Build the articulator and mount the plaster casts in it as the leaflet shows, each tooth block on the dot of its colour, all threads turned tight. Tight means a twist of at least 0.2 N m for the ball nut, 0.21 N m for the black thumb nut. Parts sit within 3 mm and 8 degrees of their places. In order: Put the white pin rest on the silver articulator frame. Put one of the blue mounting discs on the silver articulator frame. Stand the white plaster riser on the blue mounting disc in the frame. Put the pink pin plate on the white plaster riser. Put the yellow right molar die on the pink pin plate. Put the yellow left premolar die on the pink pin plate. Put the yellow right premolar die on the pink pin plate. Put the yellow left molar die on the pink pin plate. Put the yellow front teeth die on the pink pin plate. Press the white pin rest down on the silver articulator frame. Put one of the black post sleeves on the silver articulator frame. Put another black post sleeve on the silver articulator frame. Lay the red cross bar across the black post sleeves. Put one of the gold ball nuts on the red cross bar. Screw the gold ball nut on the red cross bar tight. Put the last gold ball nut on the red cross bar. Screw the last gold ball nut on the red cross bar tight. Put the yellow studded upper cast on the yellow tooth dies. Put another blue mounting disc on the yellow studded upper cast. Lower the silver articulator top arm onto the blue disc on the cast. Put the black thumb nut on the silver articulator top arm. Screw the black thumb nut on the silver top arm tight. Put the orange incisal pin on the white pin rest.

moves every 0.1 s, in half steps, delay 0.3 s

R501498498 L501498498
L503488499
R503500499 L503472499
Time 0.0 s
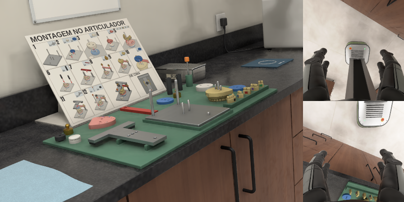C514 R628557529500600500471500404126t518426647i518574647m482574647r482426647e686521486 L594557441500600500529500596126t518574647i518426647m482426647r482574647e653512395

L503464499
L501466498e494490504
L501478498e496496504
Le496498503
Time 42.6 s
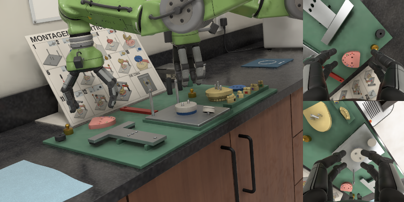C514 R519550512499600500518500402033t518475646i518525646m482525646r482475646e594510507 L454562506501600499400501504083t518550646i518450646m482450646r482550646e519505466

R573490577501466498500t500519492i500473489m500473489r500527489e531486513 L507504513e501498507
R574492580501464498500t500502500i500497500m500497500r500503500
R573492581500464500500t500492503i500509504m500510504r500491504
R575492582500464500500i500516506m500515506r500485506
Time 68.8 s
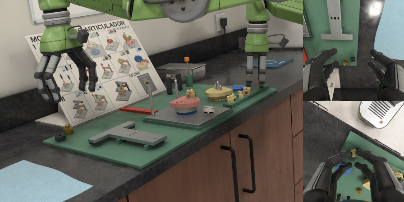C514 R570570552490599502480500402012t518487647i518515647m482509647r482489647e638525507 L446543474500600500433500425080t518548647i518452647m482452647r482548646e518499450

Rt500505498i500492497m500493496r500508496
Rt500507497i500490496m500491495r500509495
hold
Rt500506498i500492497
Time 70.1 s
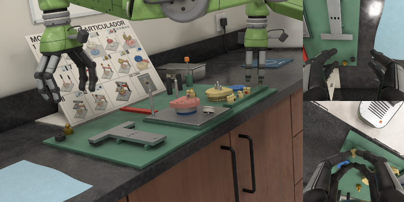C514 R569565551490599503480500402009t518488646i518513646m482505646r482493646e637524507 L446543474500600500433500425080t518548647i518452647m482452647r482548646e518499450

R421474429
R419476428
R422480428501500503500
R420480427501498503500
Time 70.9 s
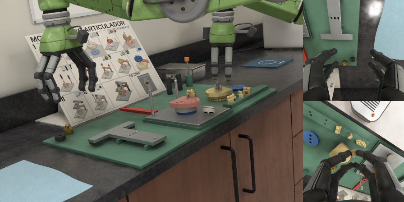C514 R539556525490599504481502402009t518488646i518513646m482505646r482493646e617520509 L446543474500600500433500425080t518548647i518452647m482452647r482548646e518499450

R429488436
R438496445
R449504454
R465508467
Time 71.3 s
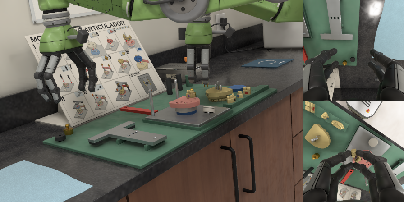C514 R520553509490599505482503402009t518488646i518513646m482505646r482493646e598514504 L446543474500600500433500425080t518548647i518452647m482452647r482548646e518499450

R479506479
R491504491
hold
hold
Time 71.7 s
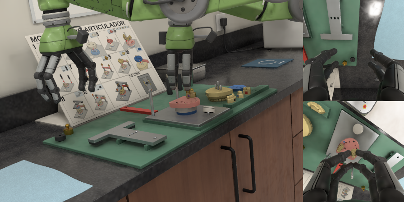C514 R510554500490599505482503402009t518488646i518513646m482505646r482493646e591512501 L446543474500600500433500425080t518548647i518452647m482452647r482548646e518499450

hold
hold
R503506504
R503514504
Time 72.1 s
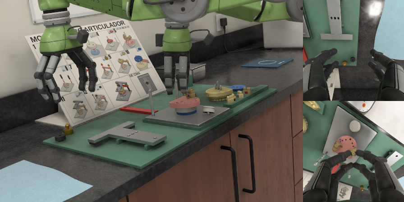C514 R509554499489599504482502402009t518488646i518513646m482505646r482493646e590512501 L446543474500600500433500425080t518548647i518452647m482452647r482548646e518499450

R501518503
R502516501
R504516500
R504514500
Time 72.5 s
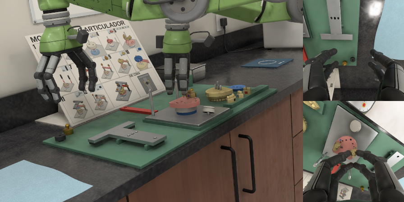C514 R508556499489599504482502402009t518488646i518513646m482505646r482493646e590513501 L446543474500600500433500425080t518548647i518452647m482452647r482548646e518499450

hold
R504504500
hold
hold
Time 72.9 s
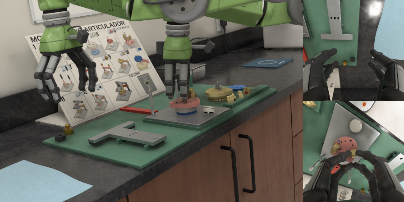C514 R508559499489599504482502402009t518488646i518513645m482505646r482493646e591514501 L446543474500600500433500425080t518548647i518452647m482452647r482548646e518499450

hold
hold
R503504499
R503510499
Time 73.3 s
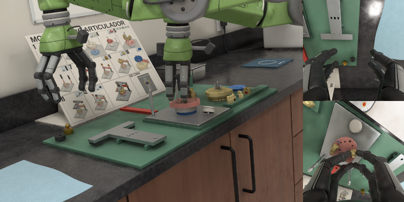C514 R508560499489599504482502402009t518488646i518513645m482505646r482493646e591514501 L446543474500600500433500425080t518548647i518452647m482452647r482548646e518499450

hold
R504502502
hold
hold
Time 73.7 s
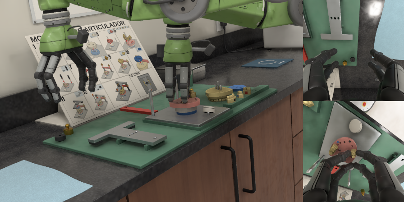C514 R508561499489599504482502402009t518488646i518513646m482505646r482493646e591515501 L446543474500600500433500425080t518548647i518452647m482452647r482548646e518499450

Rt500504498i500494498m500494497r500506497
Rt500501499i500498499m500498499r500502499
Rt500499500i500501500m500501500r500499500
Rt500498500i500501500m500501500r500499500
Rt500498500i500502500m500502500r500498500
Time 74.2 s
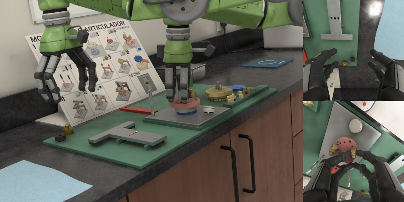C514 R508561499489599504482502402009t518488646i518513646m482505645r482493646e591515501 L446543474500600500433500425080t518548647i518452647m482452647r482548646e518499450

Rt500497501i500502500m500502500r500498500
Rt500494501i500505500m500507500r500493500
Rt500492501i500505500m500510500r500492500
Rt500491502i500503501m500509501r500493501
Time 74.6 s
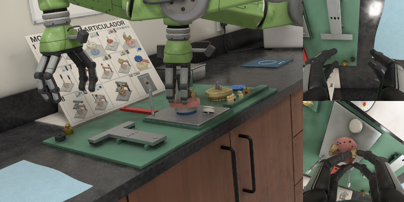C514 R508561499489599504482502402012t518487645i518515646m482507646r482491646e591515501 L446543474500600500433500425080t518548647i518452647m482452647r482548646e518499450

Rt500492502i500500501m500506501r500495501
Rt500493502m500503501
Rm500502500
Ri500499500
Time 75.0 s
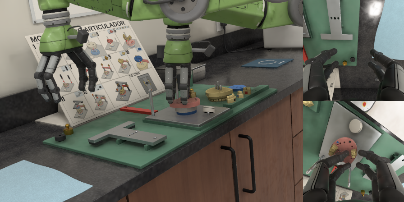C514 R508561499489599504482502402022t518482646i518520646m482515646r482484646e591515501 L446543474500600500433500425080t518548647i518452647m482452647r482548646e518499450

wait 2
R504484500
R504468500
R504454502501496503500t500502500
R508454502502492501500t500506499
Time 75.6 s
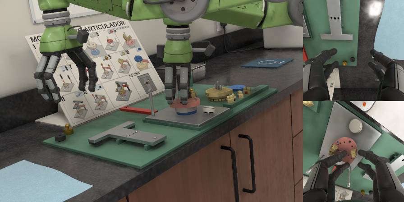C514 R509560499490599504482503402026t518476647i518519647m482518646r482482647e591514501 L446543474500600500433500425080t518548647i518452647m482452647r482548646e518499450

R519466507500482500500
R529480514500468500500
R544484524499448502500
R555482530499434502500
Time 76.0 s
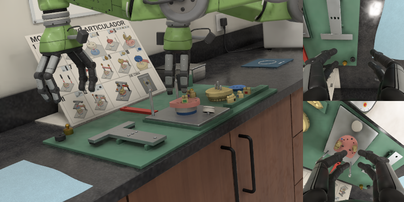C514 R510552500488599504489503401022t518480647i518519647m482518646r482482647e592512501 L446543474500600500433500425080t518548647i518452647m482452647r482548646e518499450

R561490530498428499500
R560498532498424499500
R560506532500424500500
R560514532497424501500
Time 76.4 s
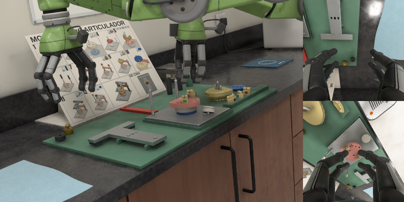C514 R520549505487599498532502405021t518481646i518519647m482518646r482482647e601514505 L446543474500600500433500425080t518548647i518452647m482452647r482548646e518499450

R562520533498424499500
R560522532498424499500
R561522530498424499500
R560524532498424499500
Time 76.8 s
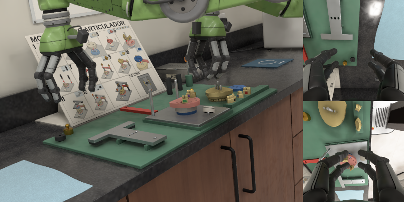C514 R531551511488599490573502431021t518481646i518519647m482518646r482482647e610514508 L446543474500600500433500425080t518548647i518452647m482452647r482548646e518499450

R560524532498424499500
R556524530498426499500
R552522526498436499500
R543518521501448498500
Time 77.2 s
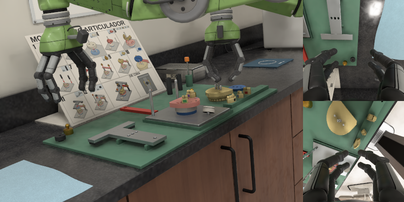C514 R543556518496599485598501480021t518481646i518519647m482518646r482482647e618513509 L446543474500600500433500425080t518548647i518452647m482452647r482548646e518499450

R530514515501462498500e512480499 Le499502502
R520508510500476500500
R512504504500488500500
hold
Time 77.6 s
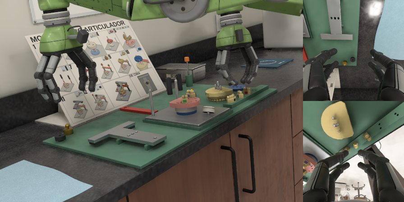C514 R554561523504599484597501525021t518481646i518519647m482518646r482482647e624510510 L446543474500600500433500425080t518548647i518452647m482452647r482548646e518499450

hold
hold
hold
R503510499
R503522499
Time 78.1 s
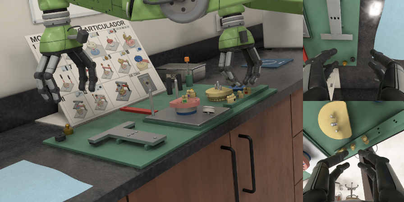C514 R555562524505599484595500531021t518481646i518519647m482518646r482482647e625509510 L446543474500600500433500425080t518548647i518452647m482452647r482548646e518499450

R503528499
R502530501
R502526501500500500500
R503520499
R503512499
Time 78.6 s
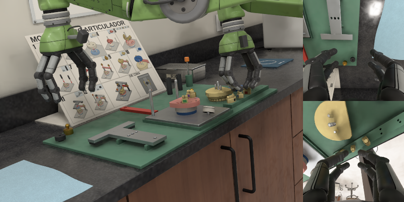C514 R555566523505599484595500531021t518481646i518519647m482518646r482482647e625511510 L446543474500600500433500425080t518548647i518452647m482452647r482548646e518499450

hold
hold
Rt500502500i500497500m500498500r500503500
Rt500505500i500495500m500496500r500506500
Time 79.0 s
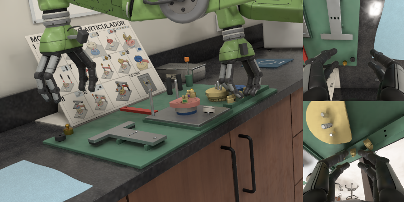C514 R554570523505599484595500530021t518481646i518519647m482518646r482482647e625513510 L446543474500600500433500425080t518548647i518452647m482452647r482548646e518499450

Rm500496500
Rt500505500i500495500m500496500r500506500
Rt500505500i500495500m500495500r500506500
Rt500505500i500495500r500506500
Rt500499500i500500499m500495500r500506500
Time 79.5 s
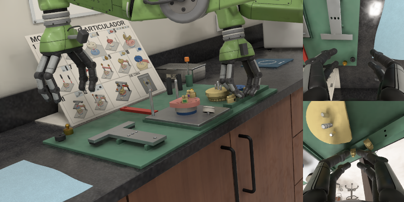C514 R554570523505599484595500530013t518486646i518515647m482515646r482487647e625513509 L446543474500600500433500425080t518548647i518452647m482452647r482548646e518499450

Ri500500499m500495500r500505499
Rm500495500
Rm500495500
Rt500502499i500497499m500497498r500504498
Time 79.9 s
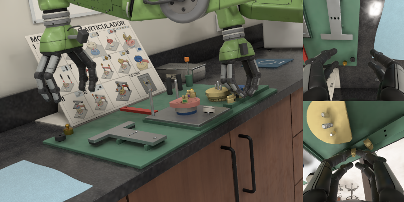C514 R554570523505599484595500530011t518487647i518514647m482510646r482493647e625513509 L446543474500600500433500425080t518548647i518452647m482452647r482548646e518499450

Rt500506498i500492497m500493496r500509496
Rt500508497i500490496m500491495r500511495
hold
Rt500506498i500491497
Rt500505498i500492497m500493497r500508496
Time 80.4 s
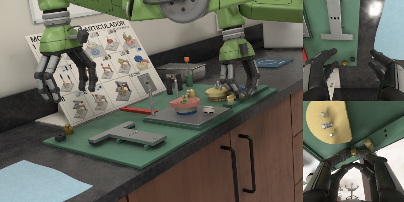C514 R554570523505599484595500530010t518488646i518514646m482507646r482495646e625513509 L446543474500600500433500425080t518548647i518452647m482452647r482548646e518499450

Rt500502499i500496499m500496498r500505498
R504498500
R504484500
R502470501
R500460500
R499458497
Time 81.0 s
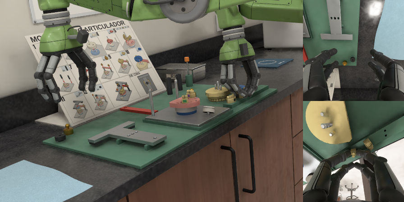C514 R555569523505599484595500530010t518487646i518514646m482508646r482496646e625512509 L446543474500600500433500425080t518548647i518452647m482452647r482548646e518499450

R492464494
R484476487
R470478480
R458476472
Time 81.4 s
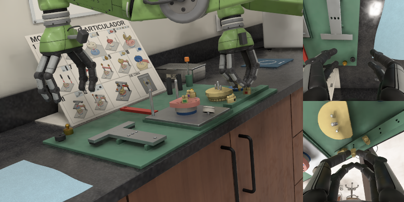C514 R554561523505599484595500530010t518487646i518514646m482508646r482496646e624509510 L446543474500600500433500425080t518548647i518452647m482452647r482548646e518499450

R441472462498498499500
R429472454
R424472451
R426474452
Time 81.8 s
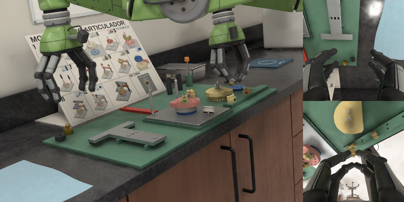C514 R544556517506598484595500531010t518487646i518514646m482508646r482496646e615506510 L446543474500600500433500425080t518548647i518452647m482452647r482548646e518499450

R439478461t500504499i500494498m500494498r500507497
R453484468t500505498i500493497m500493497
R465496476t500506498i500492497m500492497r500509496
R471508481499500502500t500506498i500491497m500491496r500509496
